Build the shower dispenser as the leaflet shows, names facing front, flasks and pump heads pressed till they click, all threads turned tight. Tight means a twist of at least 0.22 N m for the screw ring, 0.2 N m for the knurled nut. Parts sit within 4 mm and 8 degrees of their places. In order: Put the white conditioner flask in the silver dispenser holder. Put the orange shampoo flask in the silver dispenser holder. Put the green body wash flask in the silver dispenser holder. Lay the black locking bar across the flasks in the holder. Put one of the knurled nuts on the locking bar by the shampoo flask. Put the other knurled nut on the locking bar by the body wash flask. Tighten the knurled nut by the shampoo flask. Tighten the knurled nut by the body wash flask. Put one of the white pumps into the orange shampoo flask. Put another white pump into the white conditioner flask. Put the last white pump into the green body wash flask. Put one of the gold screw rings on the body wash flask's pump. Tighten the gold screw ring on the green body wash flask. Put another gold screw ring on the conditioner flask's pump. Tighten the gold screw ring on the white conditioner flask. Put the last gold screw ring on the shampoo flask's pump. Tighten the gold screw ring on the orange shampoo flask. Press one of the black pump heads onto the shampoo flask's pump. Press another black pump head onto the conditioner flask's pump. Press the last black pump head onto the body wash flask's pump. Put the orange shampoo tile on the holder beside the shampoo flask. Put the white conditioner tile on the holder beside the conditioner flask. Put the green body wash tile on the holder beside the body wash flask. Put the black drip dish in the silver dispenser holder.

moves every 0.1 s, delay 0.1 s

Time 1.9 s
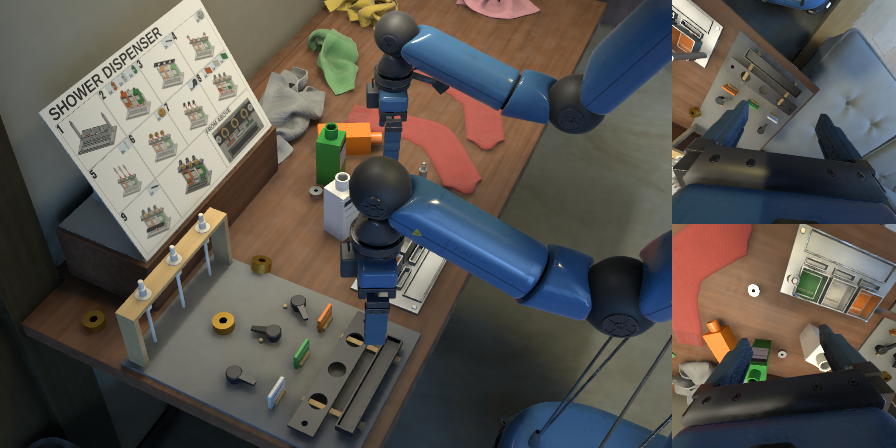C545 R528737538500600500504500400094e601692509 L517717420500600500504500400095e590684400

hold
B502500495
B507499483
B514498467
B521496453
B526495443
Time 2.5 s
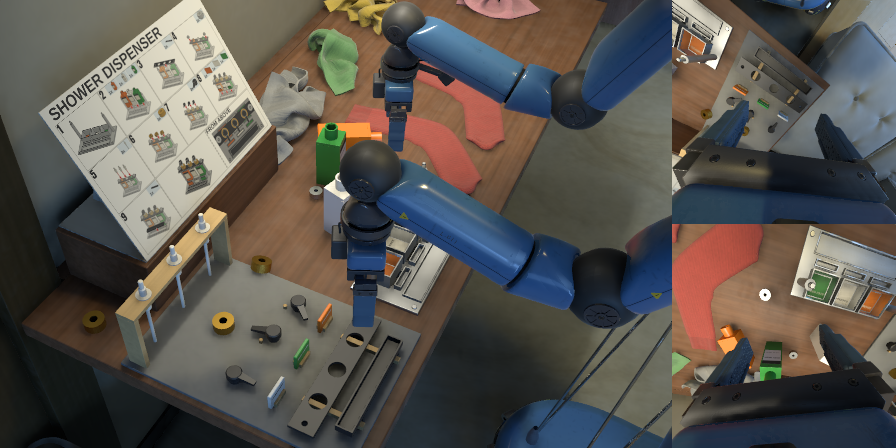C545 R533737550500600500495500400094e602692515 L511717433499600500495500400095e581684407

B527495438
B527495437
B525495441
B521496451
B515497463
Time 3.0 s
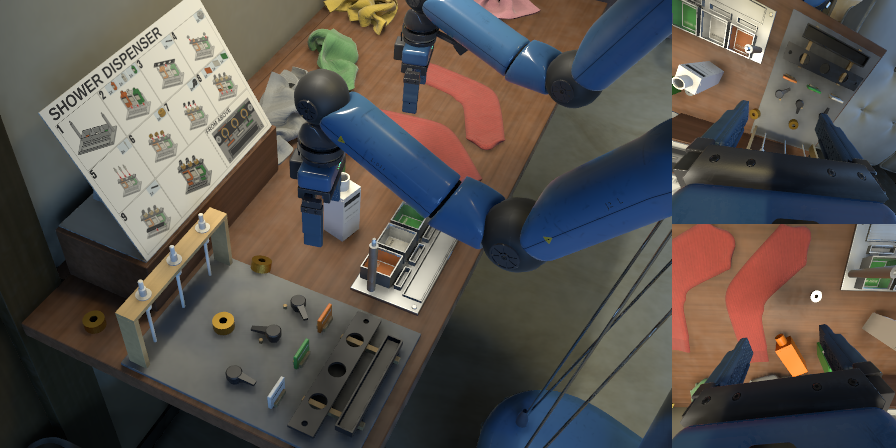C545 R546738580500600500472500404094e606692529 L497717471500600500472500404095e561683429

B509499478
L501499498
B504501497
B510501494
B517502489
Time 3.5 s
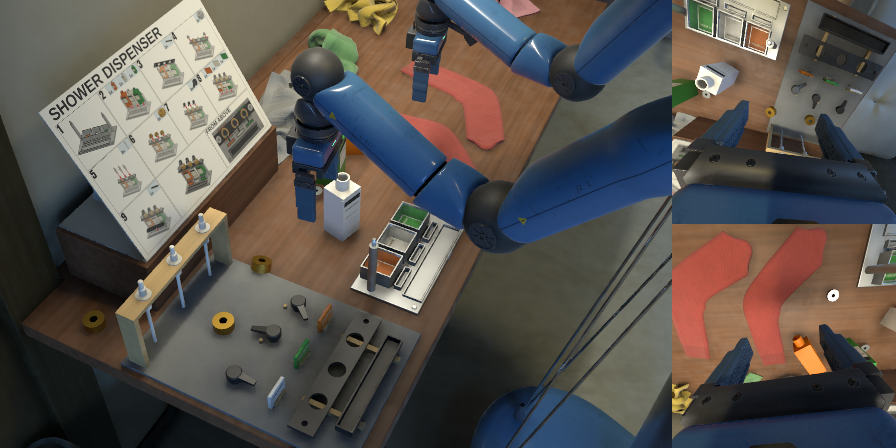C545 R549737585500600500468500405094e606692532 L496717478500600500468500405095e557684434

B521502486
B526503483
B529503482
B530503481
B530503480
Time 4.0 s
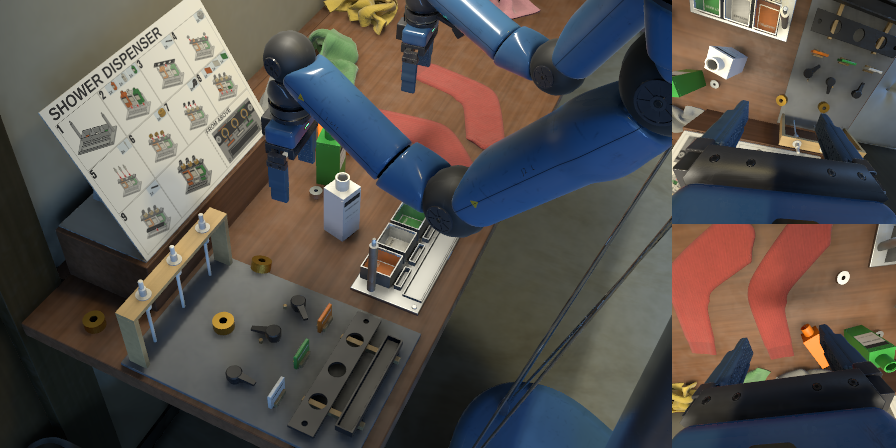C545 R543738595500600500462500408094e598692537 L483717492500600500462500408095e542684443

B528503480
B526503482
B523503484
B520502487
B515501490
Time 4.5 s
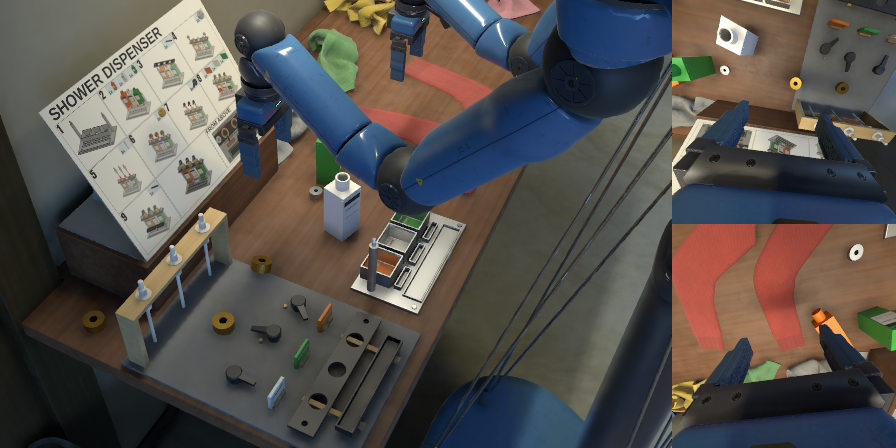C545 R540738604500600500455500410094e590692543 L473717505500600500456500410095e528683452

B509501494
hold
hold
hold
hold
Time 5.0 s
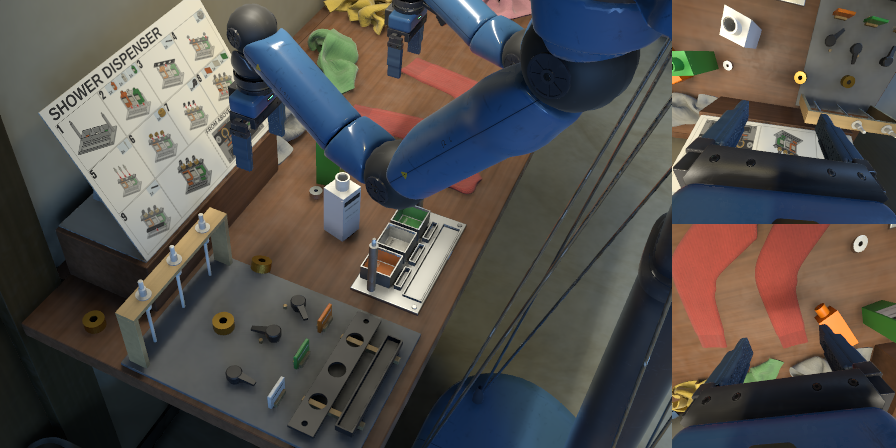C545 R540737605500600500455500411094e589692544 L472717507500600500455500411095e526683454

hold
hold
R495501490500495501480
R490502477501490502500
R485503463502484503500
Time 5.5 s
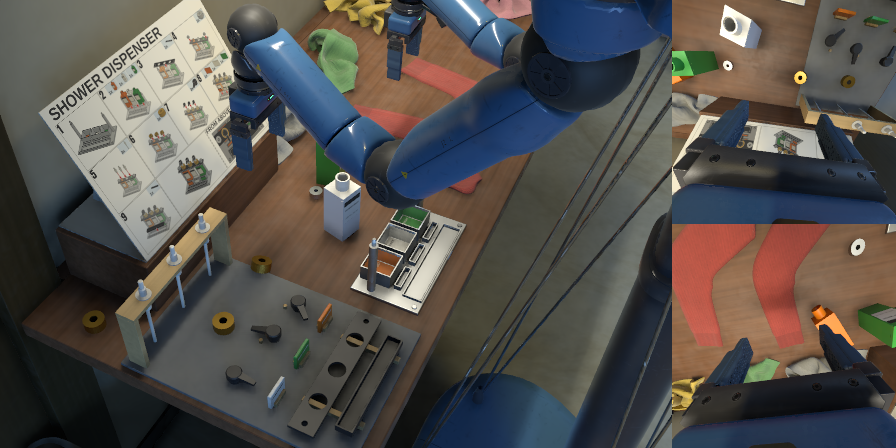C545 R537738600499600500461500408094e590693540 L471717507500600500455500411095e526684454

R481503453501479504500
R478504448501476505500
R477505448501476505500
R477505448500476505500
R477505447499476505500
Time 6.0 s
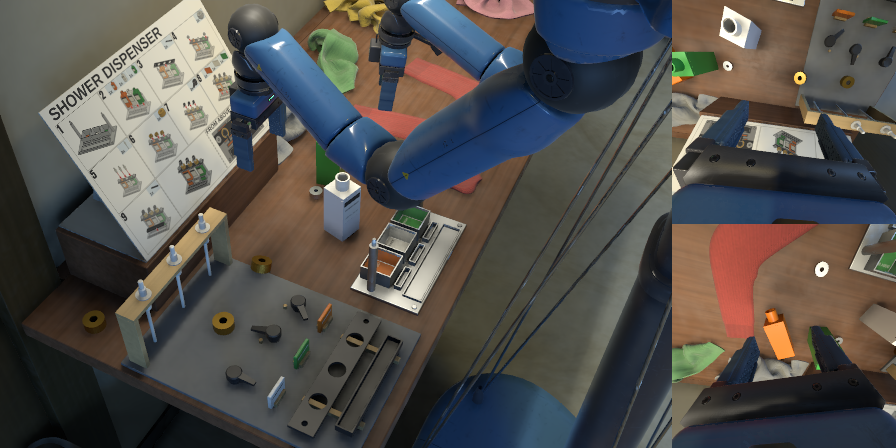C545 R526740572490599500505501400074e595698526 L472717507500600500455500411095e526683454

R477504447498476505500
R477504447498476505500
R478504446498476505500
R478505447498476505500
R479506450497477504500
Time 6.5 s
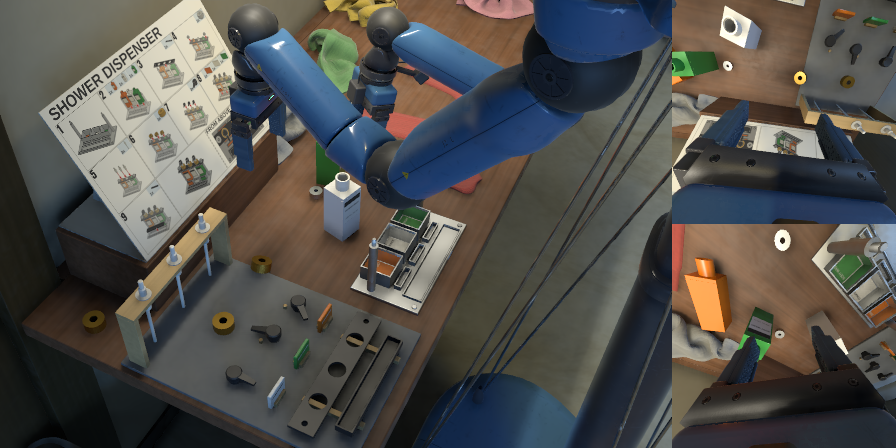C545 R514743542483598491549501413074e597699519 L472717507500600500455500411095e526683454

R481508455497480503500
R485512464497484503500
R489515474497487503500
R494515485498492502500
R498513494499496501500
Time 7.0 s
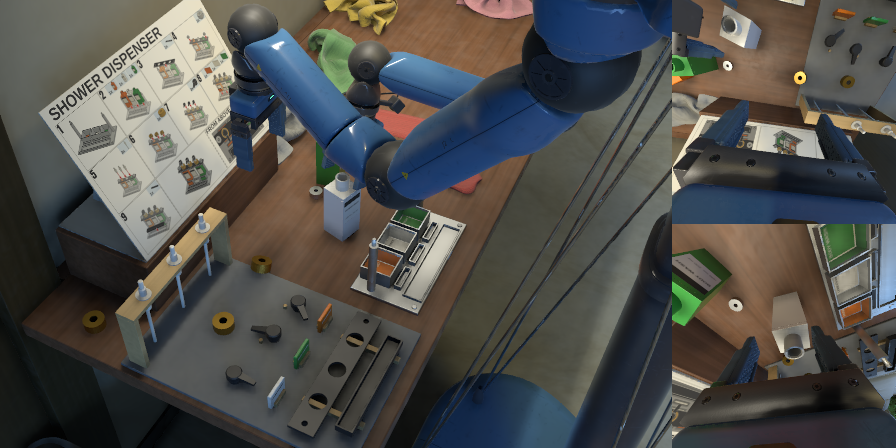C545 R507750525482597482572500430074e595699517 L472717507500600500455500411095e526684454

R500508498
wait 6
R500499500
hold
hold
hold
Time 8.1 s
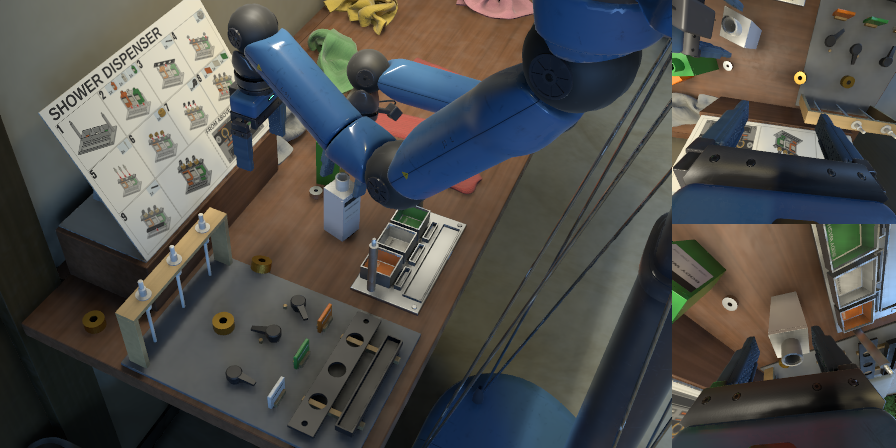C545 R507752524482597481573500431074e595699517 L472717507500600500455500411095e526684454

R501506495500498500500
R501512491
R500516491
R498517495500499500500
R498514497
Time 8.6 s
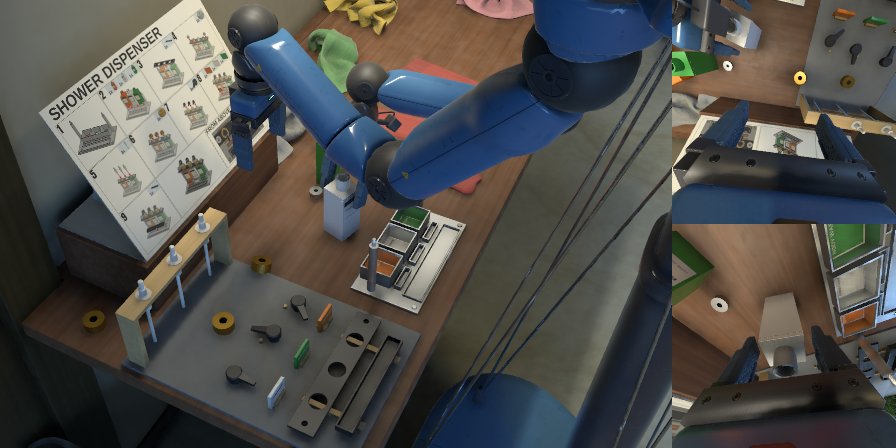C545 R506759521483597481574500433074e595699516 L472717507500600500455500411095e526684454

R498510498500500500500
R499505499
hold
hold
R500500500500500500460
R500500500500500500460
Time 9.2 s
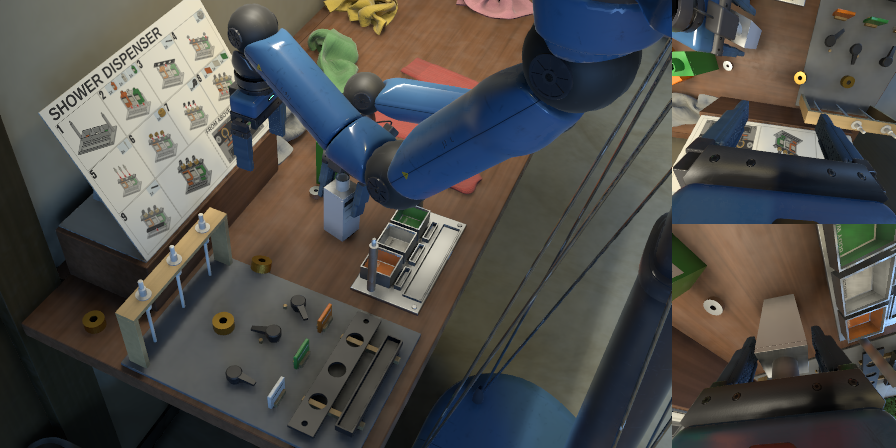C545 R506761520483597481575500433074e594699516 L472717507500600500455500411095e526684454

R500500500500500500460
R500500500500500500460
R500500500500500500460
R501500499500500500490
R501500499500500500490
R500500500500500500490
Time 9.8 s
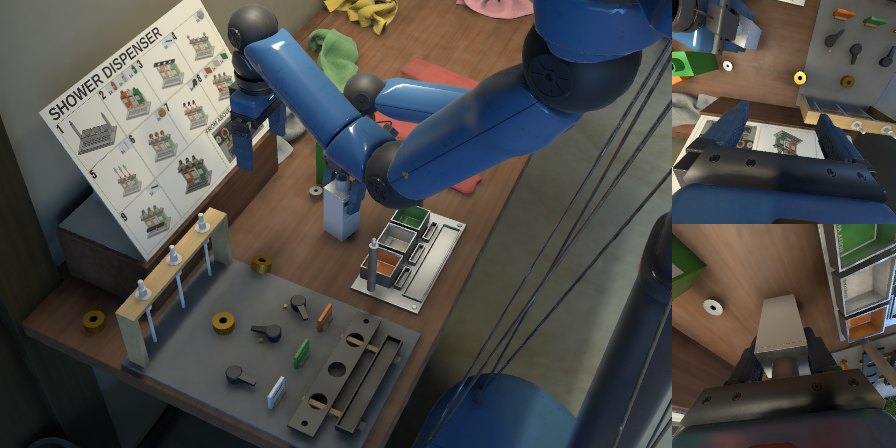C545 R506761520483597481574500433054e594699516 L472717507500600500455500411095e526684454

hold
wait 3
R500488500
R502474499500499500500
R512463493500495500500
R525459486500492500500
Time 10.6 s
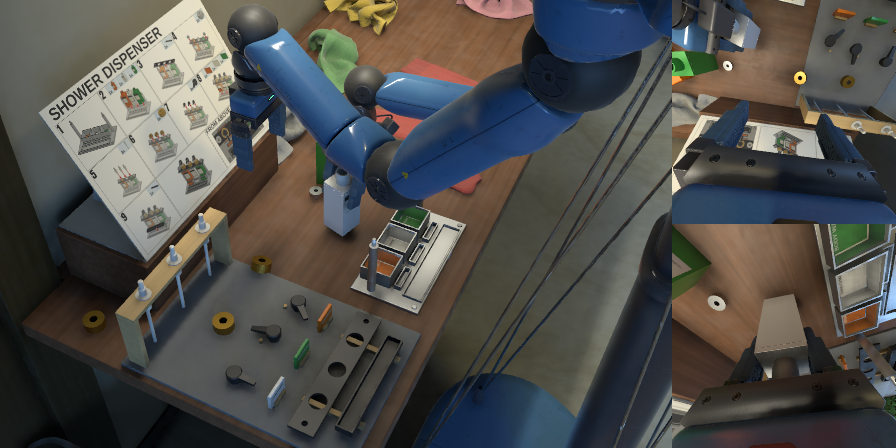C545 R507754520483597481575500434054e596699516 L471717507500600500455500411095e526684454

R538468479500490500500
R546482475500488499500
R543496477500489499500
R534506482499491500500
R521512488499493500500
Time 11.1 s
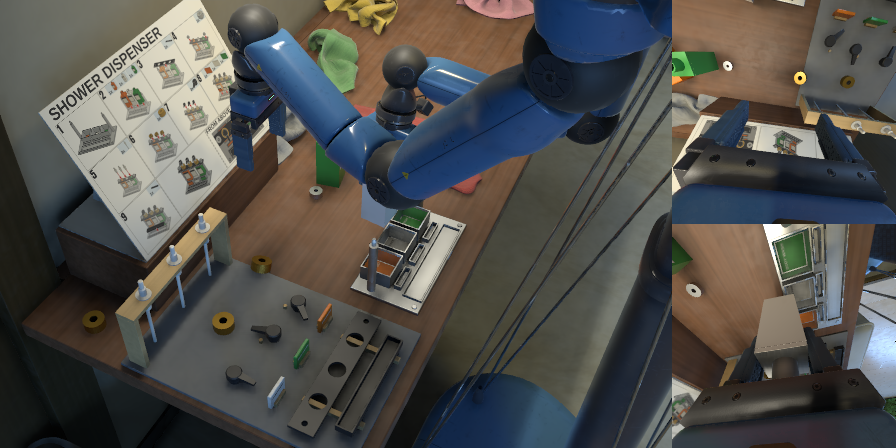C545 R527743509487597478587500450054e615701513 L472717507500600500455500411095e526683454

R509513495
R503509499500499499500
hold
hold
hold
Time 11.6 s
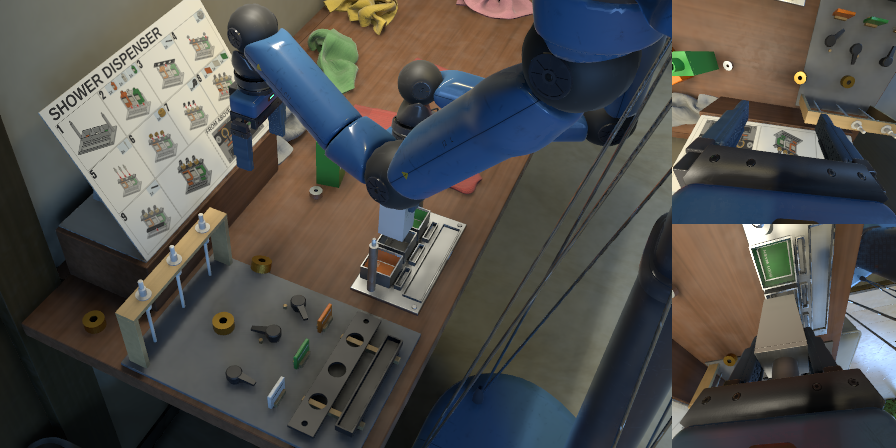C545 R531748507489597477589499454054e617701512 L471717507500600500455500411095e526684454

hold
R501505497500499500500
R502511495
R502512497
R501510499
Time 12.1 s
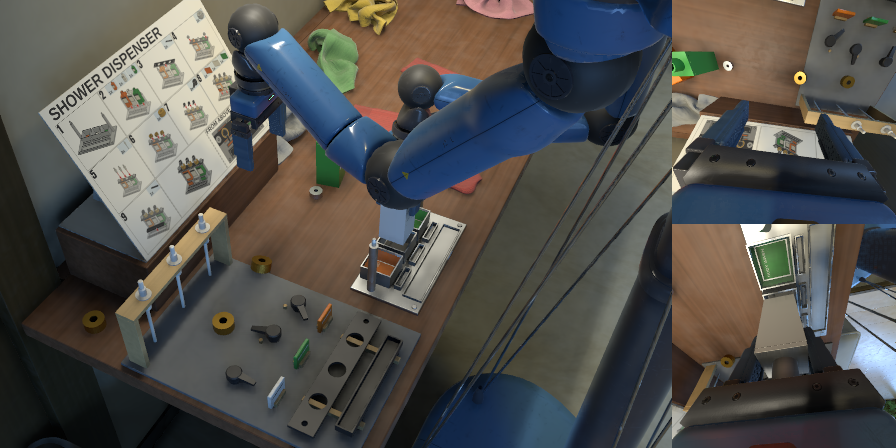C545 R532751506489597477589499455054e618701512 L472717507500600500455500411095e526684454

R501506500
hold
hold
hold
R500506500
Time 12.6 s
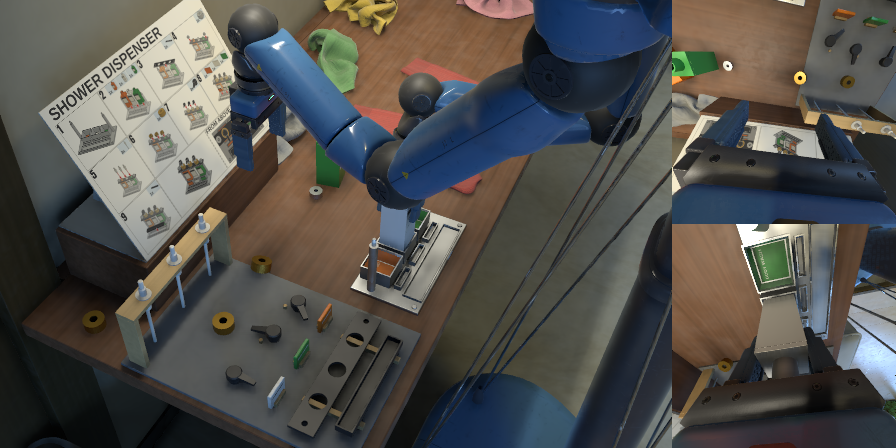C545 R532753506489597477589500455054e618701512 L472717507500600500455500411095e526684454

R500513500
R500515500
R500515500
R500513500
R500511500
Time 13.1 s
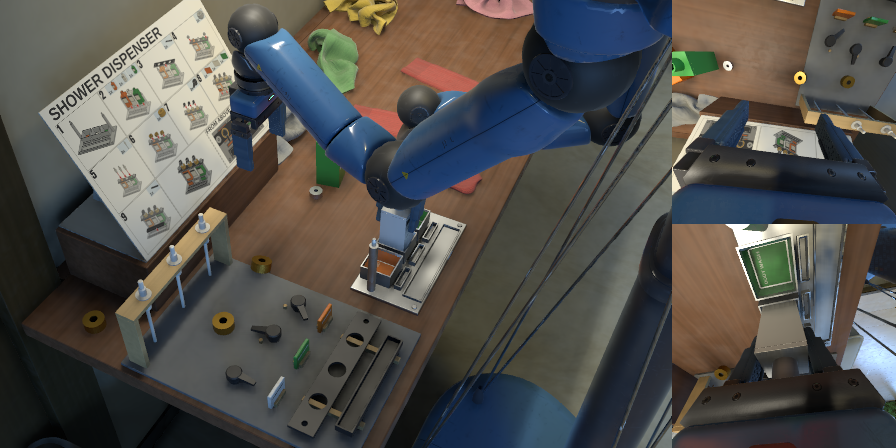C545 R532759506489597477589500455054e618701512 L472717507500600500455500411095e526683454

R499514500
R499518500
hold
R500518500
hold
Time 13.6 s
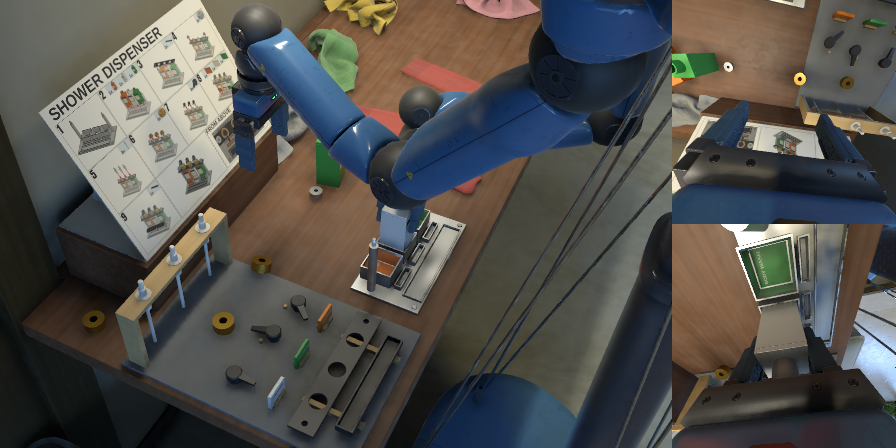C545 R532760506488597477589500455054e618701512 L473717507499600500455500411095e526683454

hold
R500512500
R500506500
R500502500
R500498499
hold
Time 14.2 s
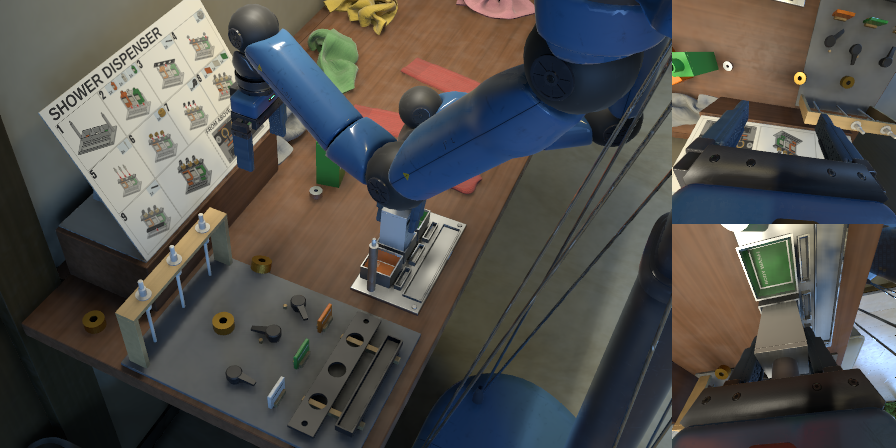C545 R532759506488597477589500455054e619701512 L471717507500600500455500411095e526684454

hold
R499497500
hold
R500497500500500499510
hold
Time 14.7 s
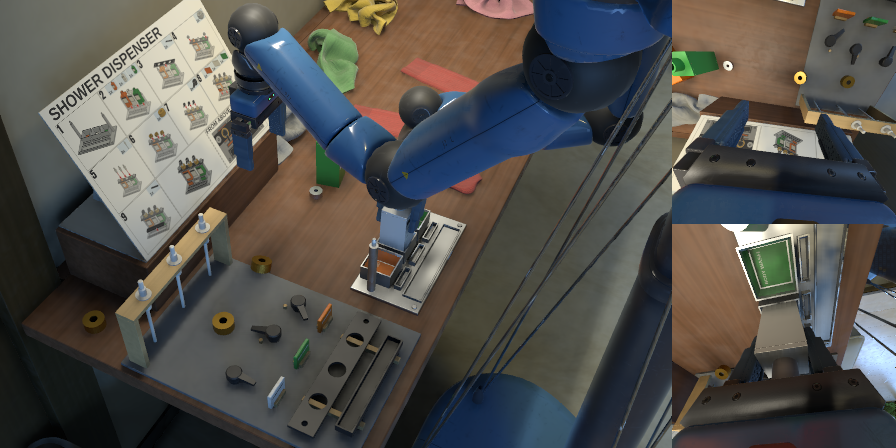C545 R532759506488597477589500455054e619701512 L472717507500600500455500411095e526684454

hold
hold
hold
R500501500
hold
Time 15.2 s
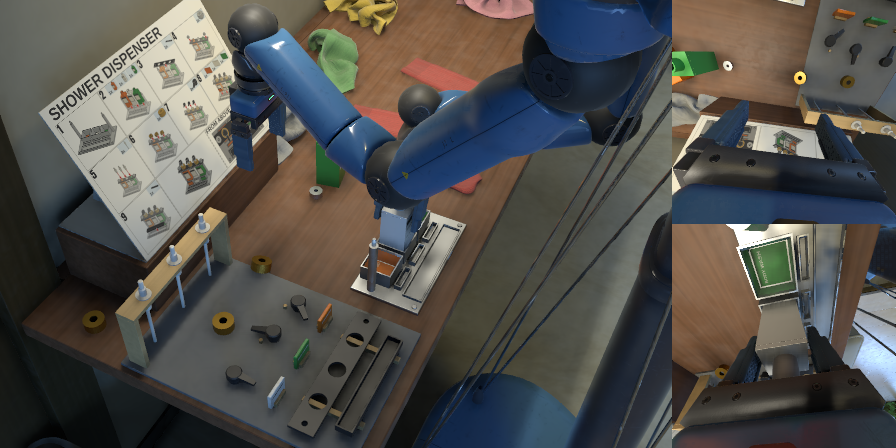C545 R532759506489597477589500455064e618701512 L472717507500600500455500411095e526683454

hold
hold
R502489502
R503477505
R504470507
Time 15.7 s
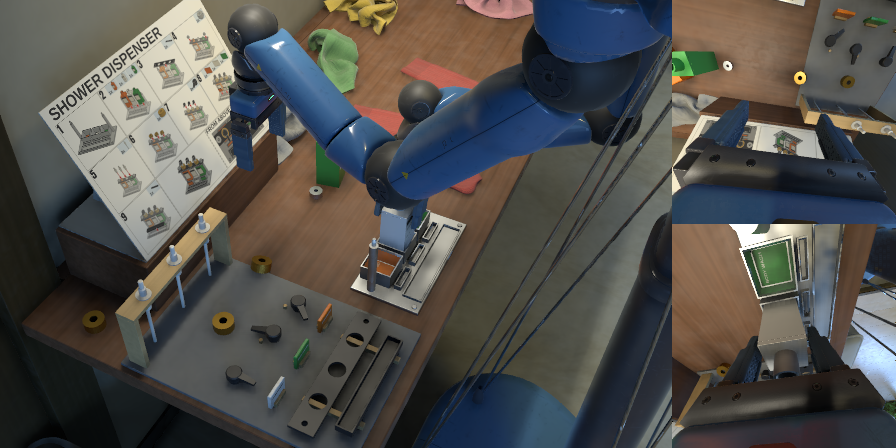C545 R533754507489597477589500455064e619701512 L472717507500600500455500411095e526684454

R504467507
R504462509500501500500
R504460513500505500510
R504467527501513499500
R503477543501521499500
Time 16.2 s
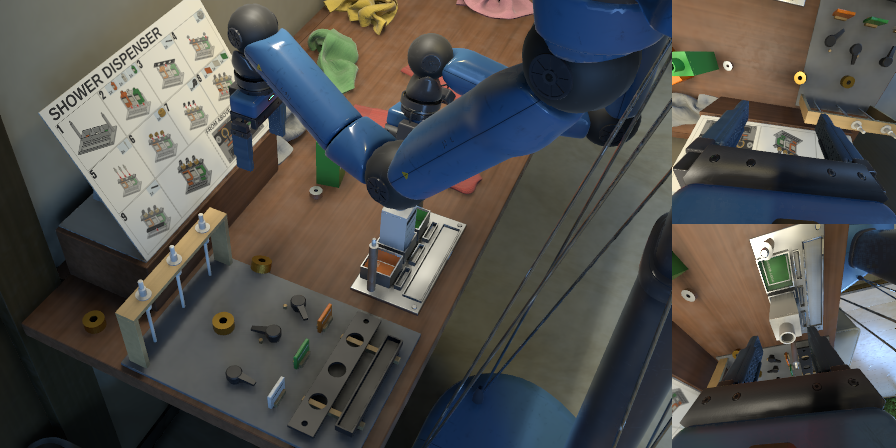C545 R535734515487597479584500446064e617701512 L472717507500600500455500411095e526684454

R498489553501525499500
R491498558501525499500
R485502558501523499500
R479503557501521499500
R475503555501518499500
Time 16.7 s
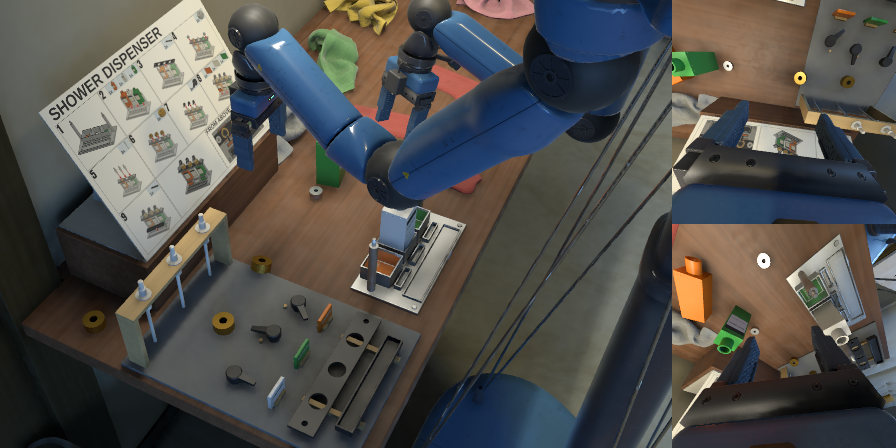C545 R529732545480597487553499415074e606701517 L472717507500600500455500411095e526684454

R471503554501516499500
R468504551501515499500
R467507549501514500500
R468516546501514500500
R471527542501513500500
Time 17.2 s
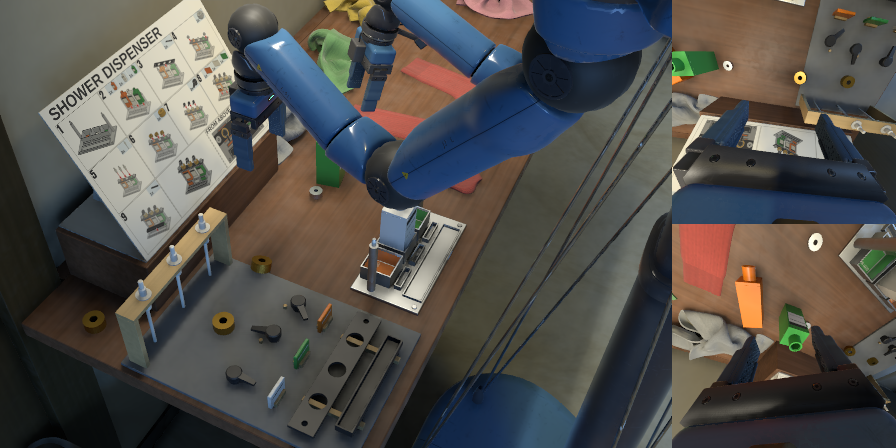C545 R512736573479598493527499404074e587695531 L472717507500600500455500411095e526684454

R477538533501512500500
R483546523501510500500
R490545514501507500500
R495539507501505500500
R498531502501504500500
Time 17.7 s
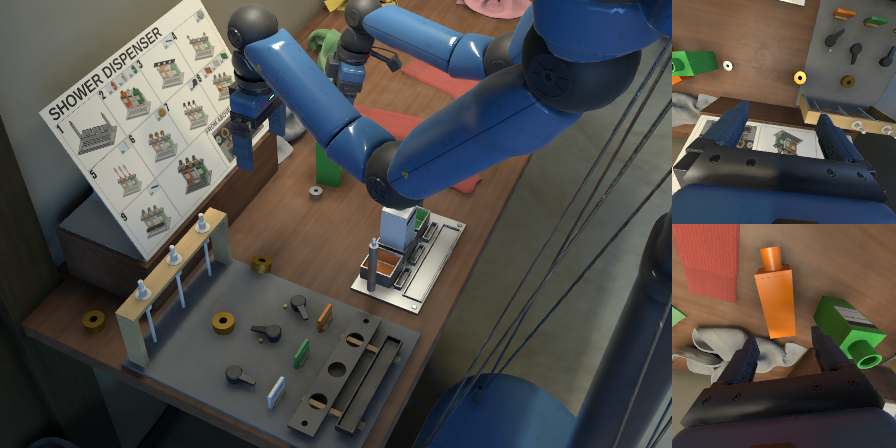C545 R503758585479598497511499401074e579690539 L472717507500600500455500411095e526684454

R499522500
R500511500
hold
hold
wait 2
R499509500500502500500
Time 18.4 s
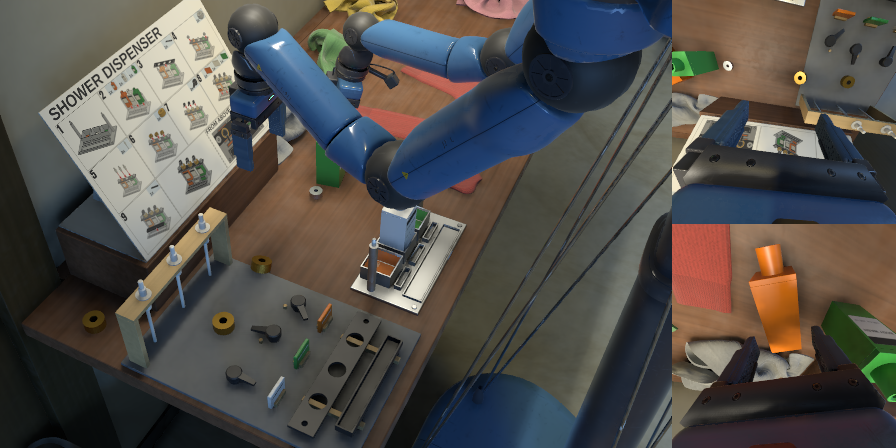C545 R503764585479598498509500400074e578689539 L472717507500600500455500411095e526684454

R499517500500504500500
R498520500
R497518500501501500500
R497514500501501500500
R498510500
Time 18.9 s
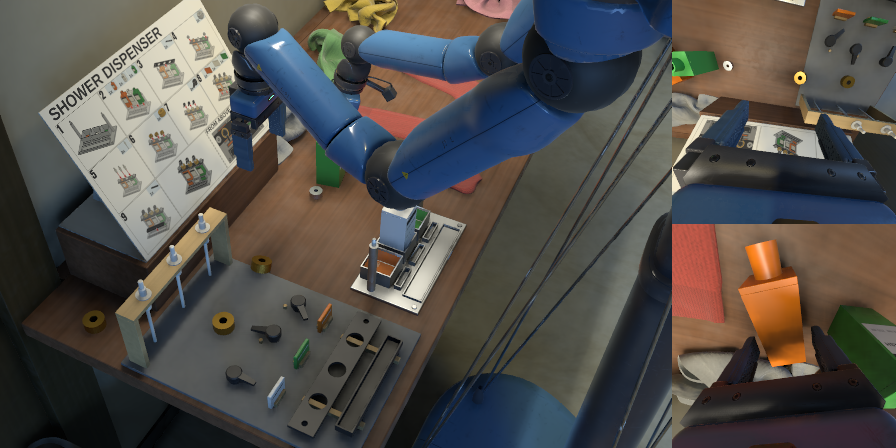C545 R502773585480598499505500400074e574687541 L472717507500600500455500411095e526684454

R499505500
hold
hold
R501500500500500500460
R500500500500500500460
R500499500500500500460
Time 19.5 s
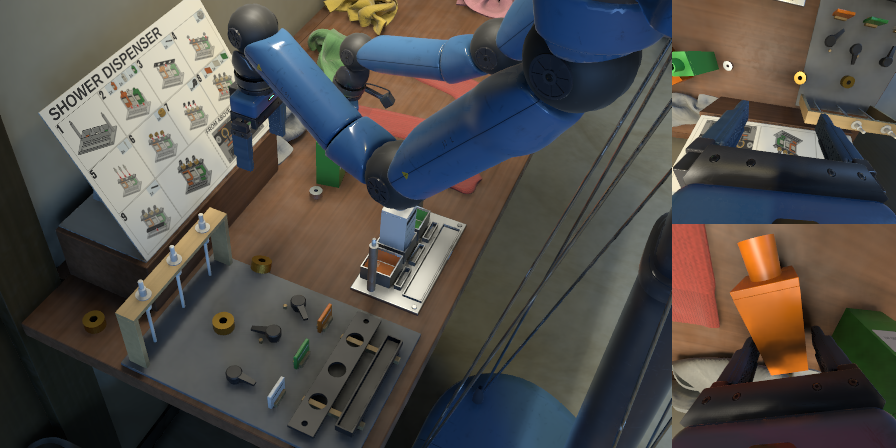C545 R502775585479598500505501400074e573686542 L472717507500600500455500411095e526684454

hold
R501500499500500500460
R501500500500500500460
R500500500500500500490
R500500500500500500490
R500500500500500500490
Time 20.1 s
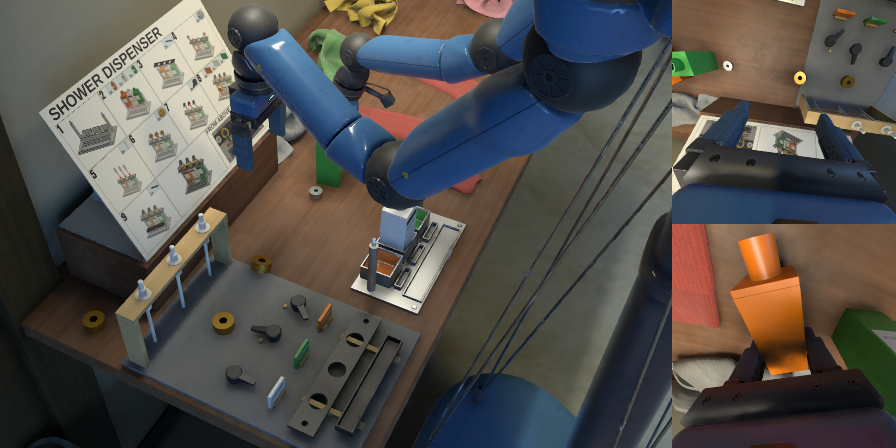C545 R502775585479598500505501400054e573686542 L472717507500600500455500411095e526684454

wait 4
R500489500 L504502499501507506480
R500475499499502499500 L509506498504516513500
R501459497498506496500 L516509497507525518500
R501447495498511493500 L519510497510531522500
R501443488497515491500 L521510498514533523500
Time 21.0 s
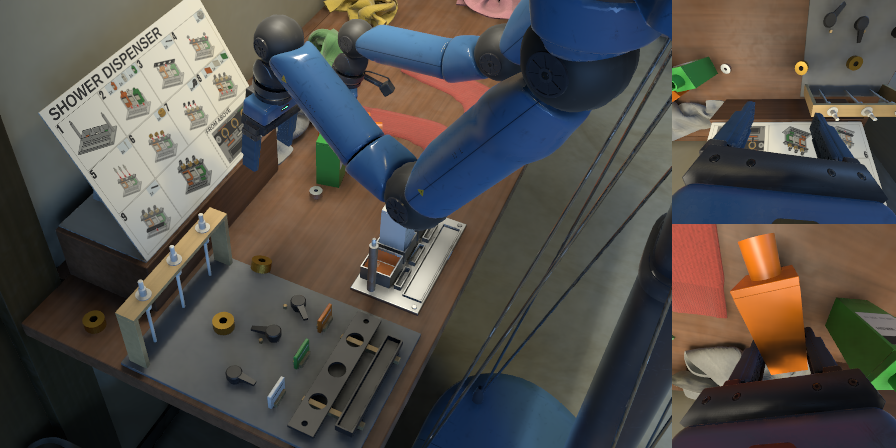C545 R502762584483599499498499400054e576689539 L476720507480597511431494428075e541694443

R499444481495519488500 L522509499517534521500
R497451472492524485500 L522508500518534518500
R494459463489527484500 L522508501518532515500
R492470456487528485500 L520507502517528511500
R491480451485529487500 L517505502514523508500
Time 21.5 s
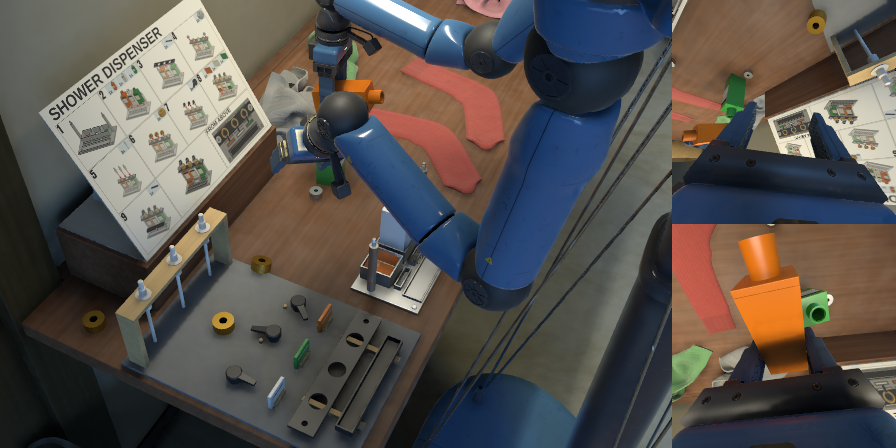C545 R501735569505599488456492411054e566683538 L489725507469576557405479477075e563701418

R490489447483530491500 L512503501511516505500
R488496445482530493500 L508501500507510503500
R487503442479529492500 L505501500503506501500
R486507440477527492500 L502500500501502500500
R486511445479525495500
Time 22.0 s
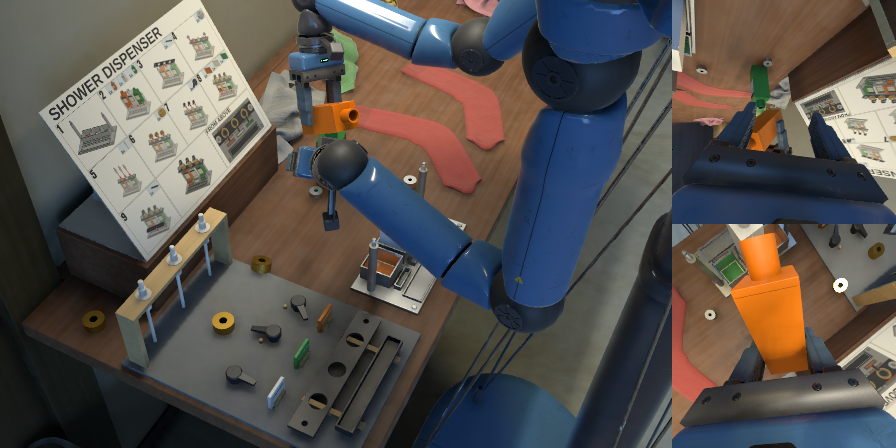C545 R495733539507587452414481453054e564683534 L494726507479565573403474495075e567701414

R486513452481523498500
R489516462485519501500
R492518473489515502500
R495517484492510501500
R497514493496506501500
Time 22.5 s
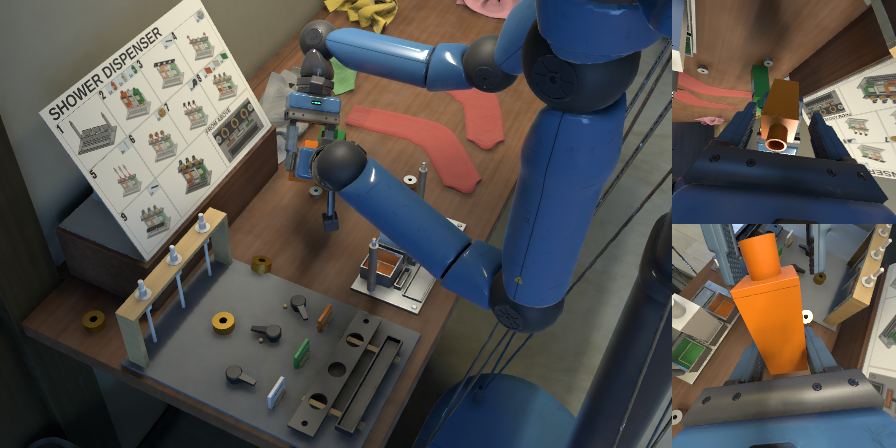C545 R489741518488570430404475492054e570688530 L494726507479565573403474495075e567701414

R498509498
hold
hold
hold
R501499500499500500500
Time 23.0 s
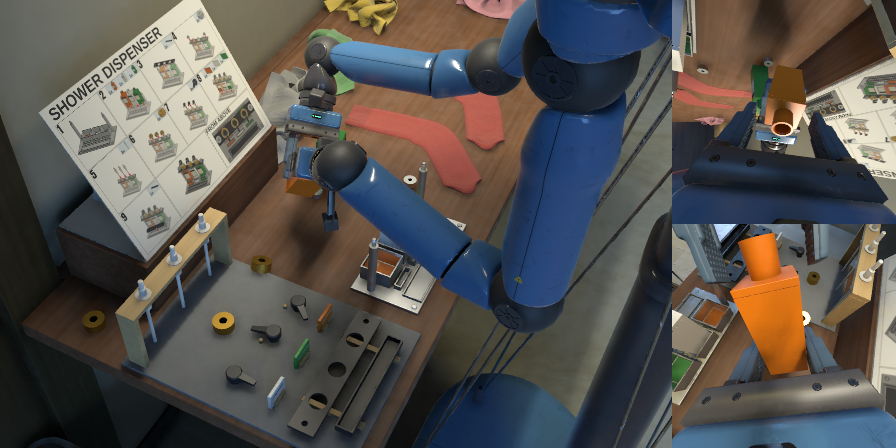C545 R489744517485569429404474496054e571688530 L494726507479565573403474495075e567701414

hold
hold
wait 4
L501500500
hold
hold
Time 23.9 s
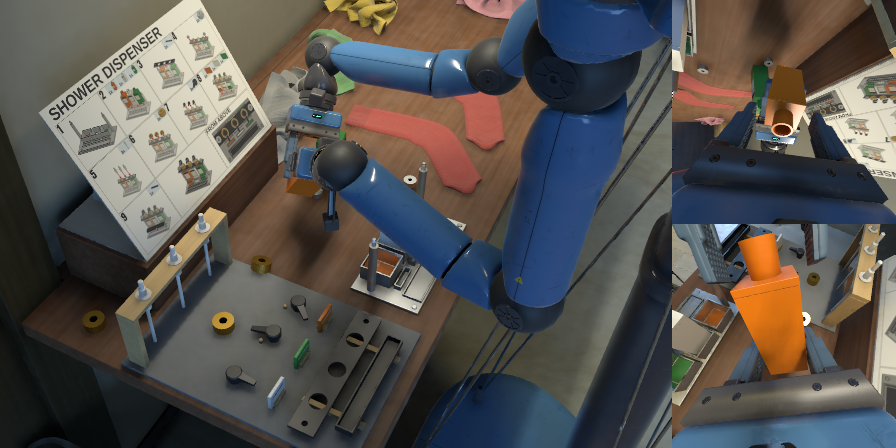C545 R489744517485568429404474496054e571688530 L494726507479565573403474495075e567701414

hold
L499506504501500501500
L497512510501501502500
L496514513
L496513514500500501500
L497511512
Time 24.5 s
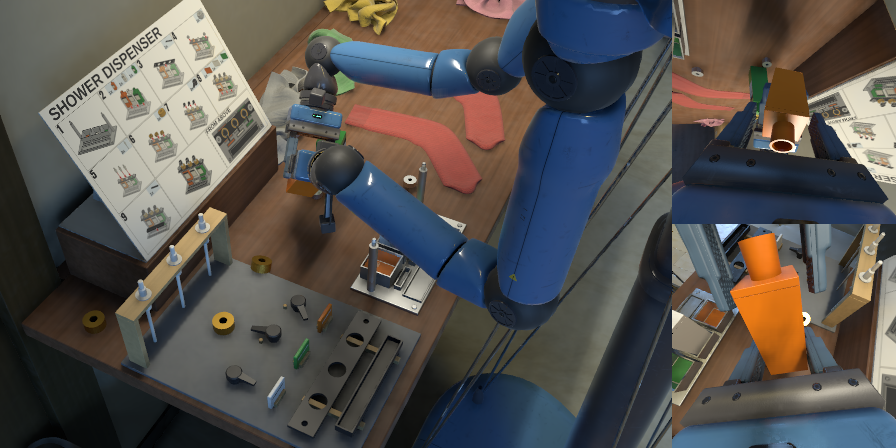C545 R489744517485568429404474496054e571688530 L492732512478564574404472496075e565701416

L498507509
L499503504
hold
hold
L500500499500500500460
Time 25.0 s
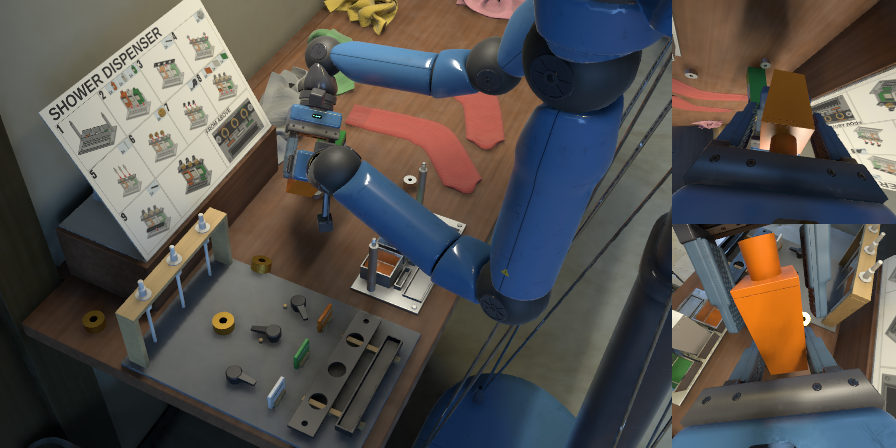C545 R489744517485568429404474496054e571688530 L492734515478564574404472496075e563701418

L500500500500500500460
L500500500500500500460
L500499500500500500460
L501500500500500500460
L501499500500500500490
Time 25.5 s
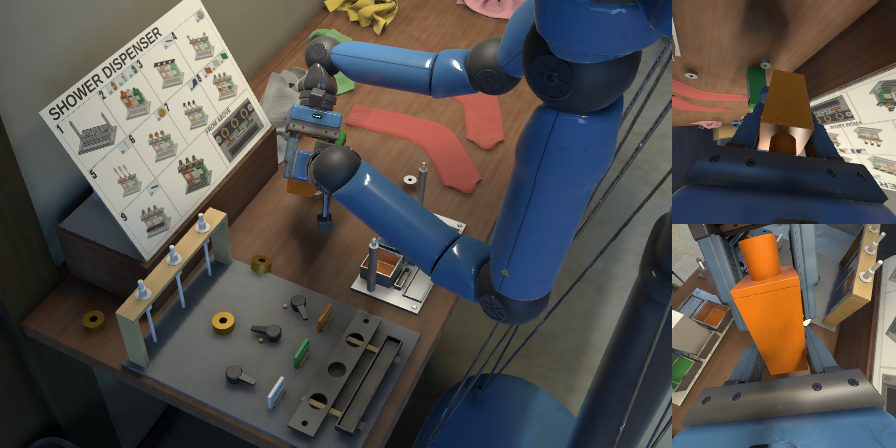C545 R489744517485568428404474496054e571688530 L491734515478564574404472495054e563701418

L501500499500500500490
L501500500500500500490
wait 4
R500500500500500500512
hold
hold
hold
R500499499 L500499499
